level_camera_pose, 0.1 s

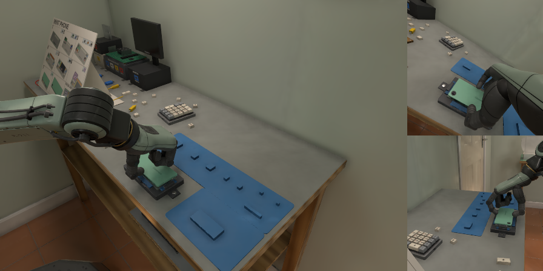R -134 432 497, -9 99 11, 74 -1 68, 31, tips 21 22 133, 21 91 134, 8 54 76, -13 51 68. Camera 461, -1 56 83, 100 2 0
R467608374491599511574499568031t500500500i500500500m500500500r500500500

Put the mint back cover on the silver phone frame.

R466609374491599511574499568016t500506499i501496499r500499501
